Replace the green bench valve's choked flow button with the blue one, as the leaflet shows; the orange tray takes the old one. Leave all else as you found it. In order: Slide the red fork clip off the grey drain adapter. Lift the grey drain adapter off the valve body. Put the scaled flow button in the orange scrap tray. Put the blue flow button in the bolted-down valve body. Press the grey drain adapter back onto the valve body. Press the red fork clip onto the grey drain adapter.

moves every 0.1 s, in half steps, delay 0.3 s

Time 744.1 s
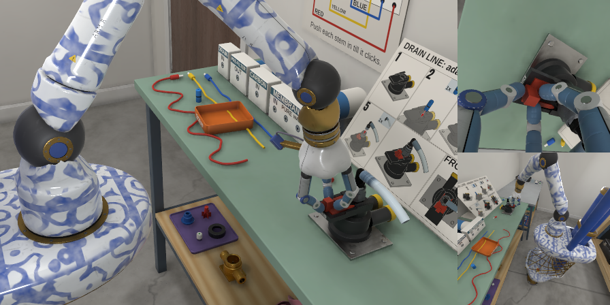C533 R553643441523597512586474543020t500479646i514508646m486508647e473538454

R500494500499498502500t500495500i506503500m495503500
R502486501499494502500t500489500i510505500m491505500
R503472502495488504500
R506454502493480507500t500495500i505503500
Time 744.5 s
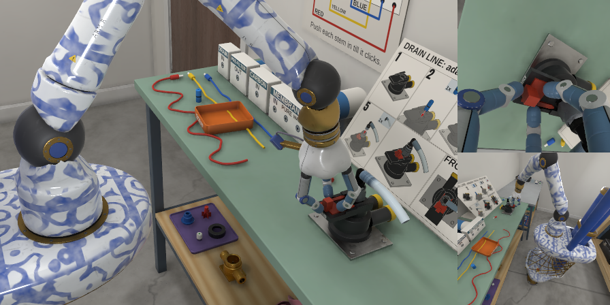C533 R553643441523597512586474543028t500478646i519511647m481511647e473538454

R509442504491474511500
R512436503490470512500
R521440509488468514500e518514512
R529452514488468514500e535524516
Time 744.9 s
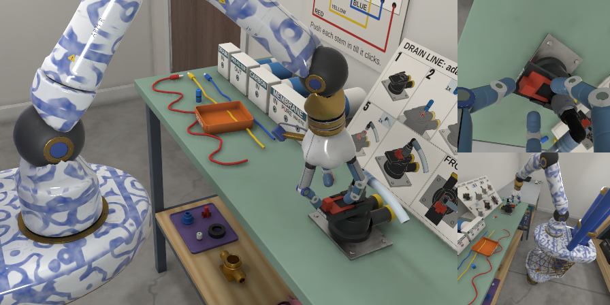C533 R553637441519598511583478552048t500468646i528515647m473516647e472538454

R539470521490468512500e547534516
R548486525490470512500
R547508524492474509500
R534534518496482507500
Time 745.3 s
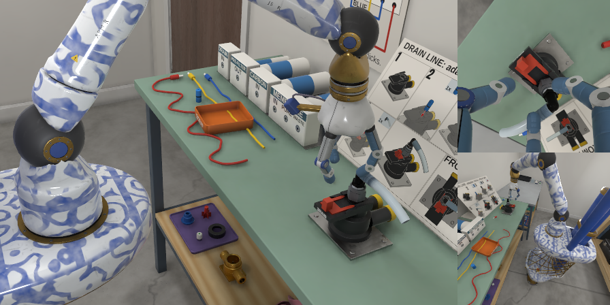C533 R558623443507600505568492573049t500467647i528516647m472516647e478542457

R519556508498490503500
R508570503
R502568501
R499552502
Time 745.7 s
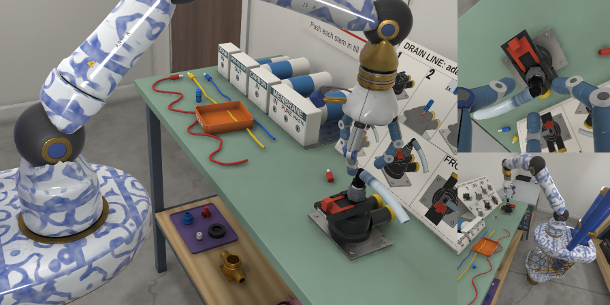C533 R566626447500600500556500583049t500467647i528516647m472516647e486549459

R500530500
hold
R500502500
hold
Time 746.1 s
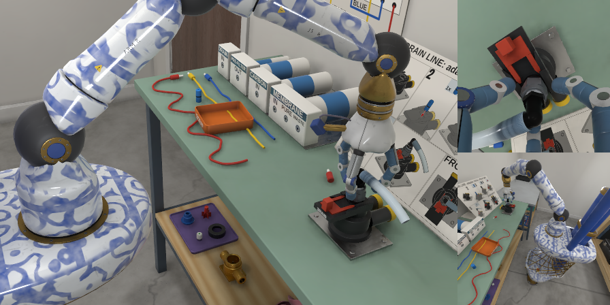C533 R567640448500600500555500584049t500467647i528516647m472516647e490554460

Rt500505500i496498500m505497500
hold
Rt500505500i496498500m505497500
Rt500505500i496498500m505497500
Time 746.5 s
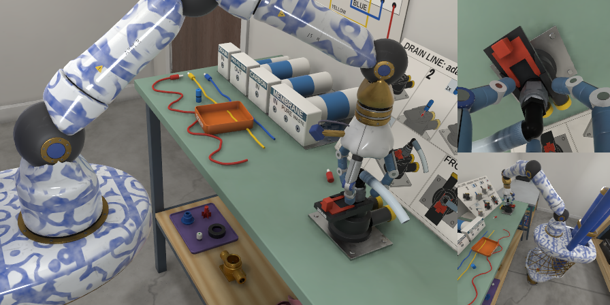C533 R567641448500600500555500584048t500468647i528516647m472516647e490554460

Rt500505500i496497500m505497500
Rt500505500i496497500m505497500
Rt500505500i496497500m505497499
Rt500505500i496498500m501499499
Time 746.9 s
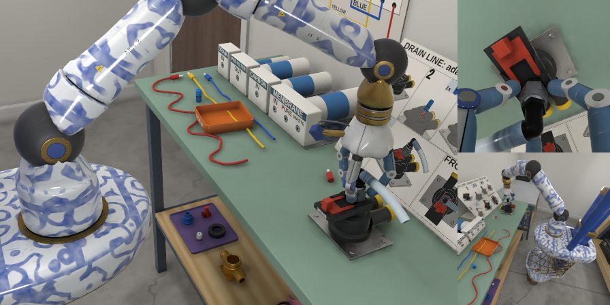C533 R567641448500600500555500584033t500476647i522513647m480512647e490554460

Rt500499500i495498500
Rt500505498i493496497m509495497
Rt500515493i483490490m521488489
Rt500519490i478487486m525486485
Rt500518491
Ri479488487
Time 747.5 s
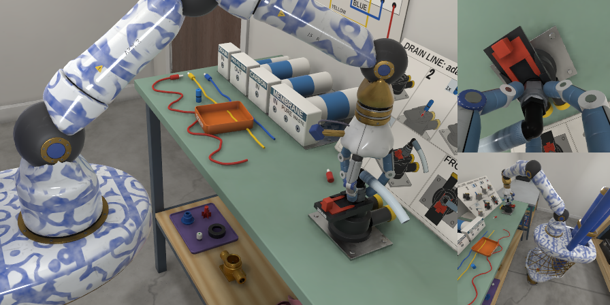C533 R567641448500600500555500584025t500480646i518510646m483510647e490554460

Rm523486486
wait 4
R500496500
hold
hold
R500486500
R500474500
R498458499t500519491i477487486m524485485
R496454502t500517491i479488487m523486486
R495450511500496500500
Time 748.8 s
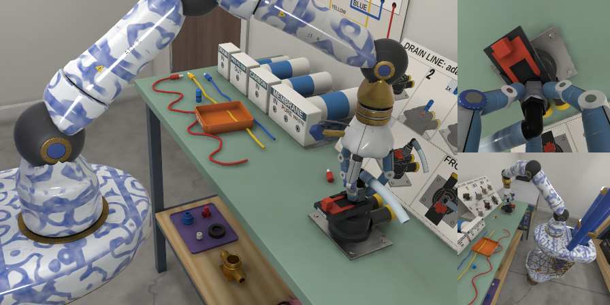C533 R567640448500600500555500584024t500480646i518510646m483510647e490554460

R491456525502492501500
R483478548502484501500
R474502569501476503500e477490528
R466514588502468504500e475494534
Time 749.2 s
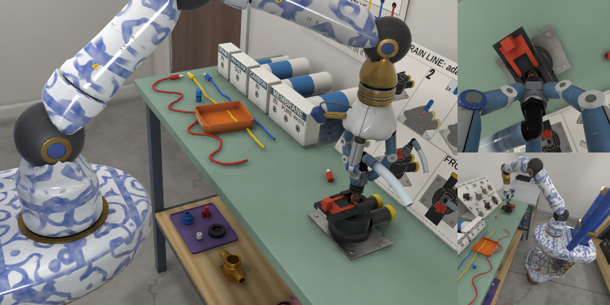C533 R566631449500600500554500584024t500480646i517510646m483510647e487550459

R464520596503466502500
R466536585503470502500
R471554570502476501500t500517492
R483576544502484501500
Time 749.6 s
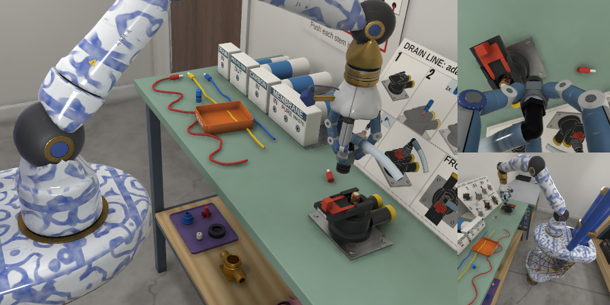C533 R560630465499600501536499593024t500480646i517510646m483510647e481548465

R491586521t500520490i476486485m526485483
R498574506502498501500t500522488i474485482m528483480
R499556502t500524487i471483480m531482478
R500540500
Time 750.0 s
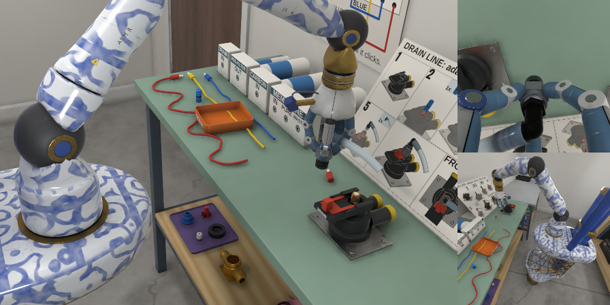C533 R555643478497600502522498598024t500480646i517510646m483510647e482551470

R499528497
R499516497t500522489i474485482m528483481
Rt500514493i482490490m519488489
Rt500505498i494496497m507496497
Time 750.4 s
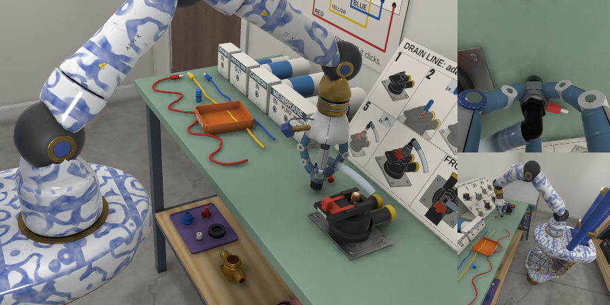C533 R555654478497600503521498598023t500480646i517510646m483510646e485554471

Rt500499500i501500500m500501500
Rt500499500m499501500
Rt500499500i501501500m499501500
Rt500498500i501501500m499501500
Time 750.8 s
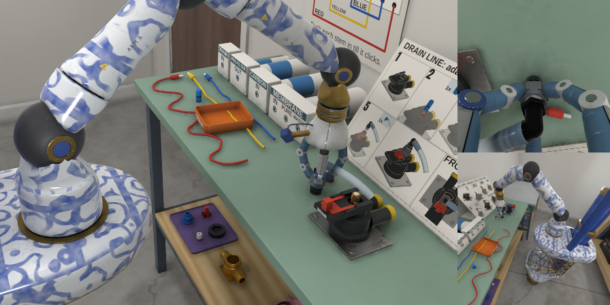C533 R555656478497600503521498598026t500479646i519510646m482510647e485554471

Rt500495500i504503500m495503500
Rt500491500i507504500m492504500
Rt500494500
Rm496502500
Rt500499500
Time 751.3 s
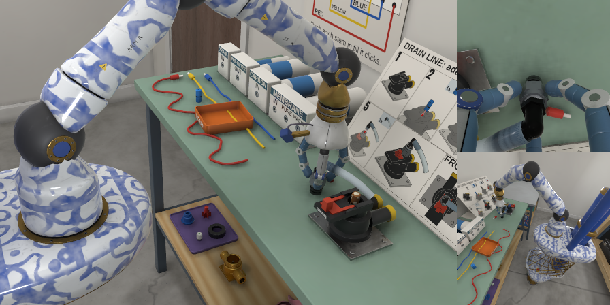C533 R555656478497600503521498598035t500474646i522512646m478513647e485554471

hold
hold
R500486500t500499500i501501500
R500466500
R500436500e479480498
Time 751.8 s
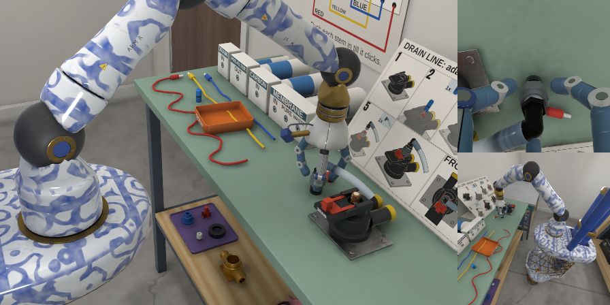C533 R555656478497600503521498598046t500469646i527515647m473515647e485554471

R500416500
R502422494500506500500
R505436484498514499500t500502500i497499500m503498500
R510460473497522501500t500508500i493496500m508496500
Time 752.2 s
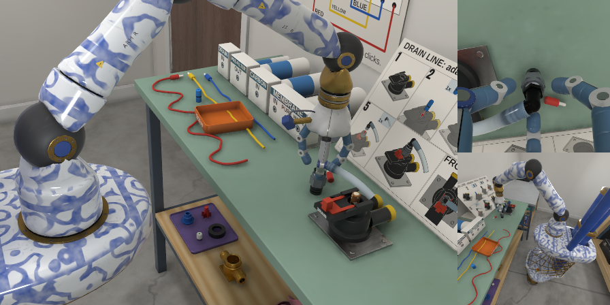C533 R555644478497600503521498598047t500468646i528516647m473515647e482550470

R514480464499530502500t500507500i495497500m505498499
R517496456500536500500t500507498i491495497m510495496
R517500456498536499500t500501500i498499500m502498500
R517502456498536499500t500503501i497498501m502498501
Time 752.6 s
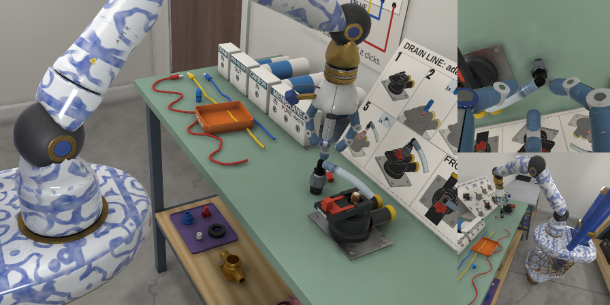C533 R556634474498600502533499594038t500473646i524514647m477513647e480548468

R517504456498536499500i498499501
R517504456498538499500t500502499i497498499m503498499
R517504456498538499500t500512494i485491492m516491492
R516504458498536499500t500501500i499500500m501500500
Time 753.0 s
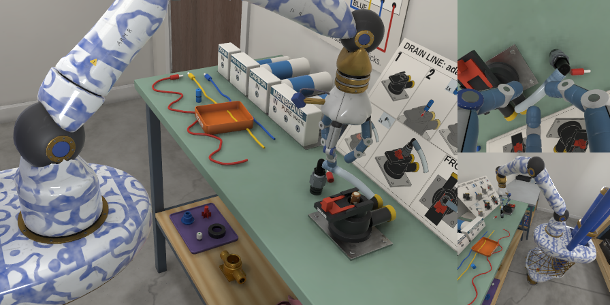C533 R560635465499600502557499582028t500478647i519511647m481510646e482549466

R516502458498534499500t500504499i495497498m505498498
R516502458498534499500t500495503i507504504m492504504e517516499
R515504462498532499500
R511502472498524499500
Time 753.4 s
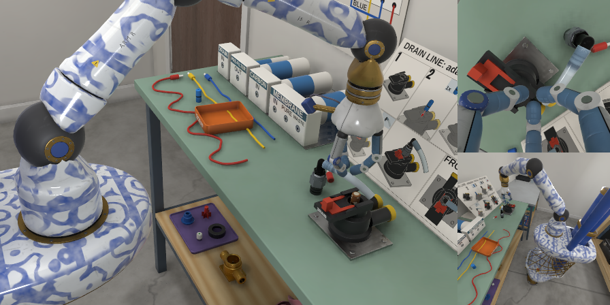C533 R563635455500600501577500564013t500484645i512507644m489507644e486551464

R508500481498516499500
R502500489
hold
R500500500500500500500
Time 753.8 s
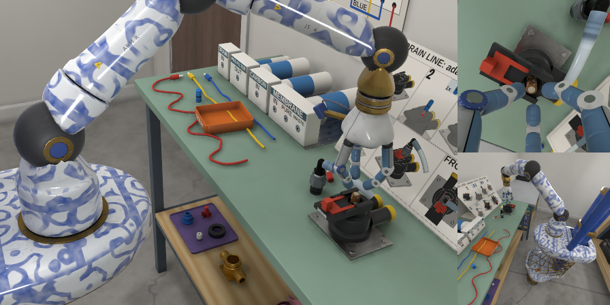C533 R566636448500600500589500546023t500480646i517510647m483509647e489554464

hold
R500502500
R499512502
R499526502
R501532503
R502530501
